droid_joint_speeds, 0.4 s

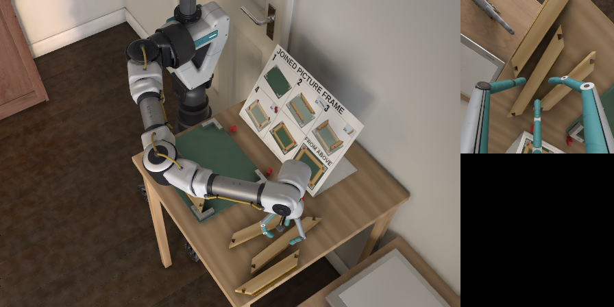R joints 91 29 -72 62 -102 102 29, 690 -156 910, 0 0 -100, -100 -3 0, 57, tips 0 -35 199, 30 18 199, -30 18 199. Torso joints 268. Base. Camera 1176 -745 2322, -46 37 -81, 61 79 1

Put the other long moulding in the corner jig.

[-0.01, 0.00, 0.00, 0.00, 0.00, -0.01, 0.00, 0.67, 0.000, 0.000, 0.000, 0.000, 0.000, 0.000, 0.000, 0.000, 0.000, 0.000, 0.000, 0.000, 0.000]
